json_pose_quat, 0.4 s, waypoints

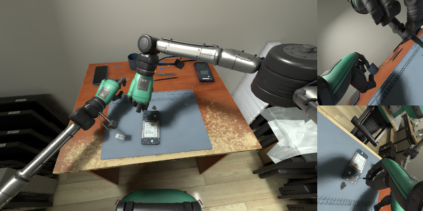R 458 62 845, 16 20 -97, -98 12 -14, 1, tips 13 35 124, 21 50 123, 4 52 123, -9 33 67, -19 34 62. L 574 162 824, 74 -24 -63, -53 37 -76, 11, tips 17 -29 106, 18 -65 108, 7 -44 74, -10 -40 66, -21 -39 60. Base. Head 0 44. Camera 148 1 1258, 60 0 -80, 0 -100 0
{"right": {"position": [0.458, 0.062, 0.845], "rotation": [0.126, -0.661, 0.739, 0.020], "gripper": 0.001, "thumb": [0.013, 0.035, 0.124], "index": [0.021, 0.050, 0.123], "middle": [0.004, 0.052, 0.123], "ring": [-0.009, 0.033, 0.067], "little": [-0.019, 0.034, 0.062]}, "left": {"position": [0.574, 0.162, 0.824], "rotation": [0.283, -0.460, 0.777, -0.322], "gripper": 0.011, "thumb": [0.017, -0.029, 0.106], "index": [0.018, -0.065, 0.108], "middle": [0.007, -0.044, 0.074], "ring": [-0.010, -0.040, 0.066], "little": [-0.021, -0.039, 0.060]}, "base": [0.000, 0.000, 0.000], "head": [0.003, 0.766]}

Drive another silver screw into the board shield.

{"right": {"position": [0.458, 0.061, 0.844], "rotation": [0.128, -0.637, 0.760, 0.013], "gripper": 0.000, "thumb": [0.012, 0.038, 0.124], "index": [0.021, 0.049, 0.123], "middle": [0.004, 0.050, 0.122], "ring": [-0.009, 0.032, 0.068], "little": [-0.019, 0.033, 0.063]}, "left": {"position": [0.575, 0.161, 0.825], "rotation": [0.278, -0.463, 0.777, -0.324], "thumb": [0.017, -0.028, 0.106]}, "head": [0.004, 0.766]}
